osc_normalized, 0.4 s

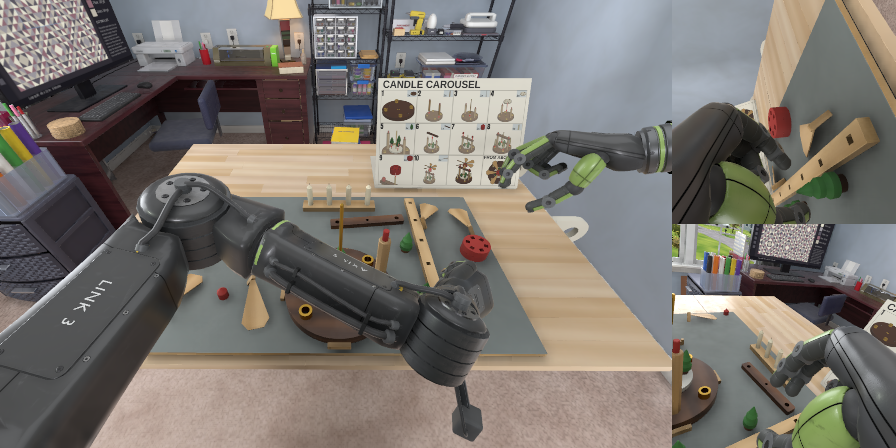R 472 -288 237, -3 55 -84, 72 59 37, 36, tips 15 21 124, 24 72 126, 6 72 125, -10 40 66, -21 39 59. L 387 -173 88, 67 17 -72, -27 96 -2, 19, tips 15 -23 125, 15 -70 126, 7 -44 74, -10 -40 66, -21 -40 60. Base. Head 0 42. Camera 107 -4 498, 74 0 -67, 0 -100 0

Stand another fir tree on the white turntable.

[-0.001, 0.002, 0.000, 0.000, 0.000, 0.000, 0.23, 0.000, 0.000, 0.000, 0.000, 0.000, 0.000, 0.000, 0.000, 0.000, 0.000, 0.000, 0.000, 0.000, 0.000, 0.000, 0.010, -0.045, -0.048, 0.026, -0.019, -0.010, 0.61, 0.000, 0.000, 0.000, 0.000, 0.000, 0.000, 0.000, 0.000, 0.000, 0.000, 0.000, 0.000, 0.000, 0.000, 0.000, 0.000, 0.000, 0.000, 0.000, 0.000]
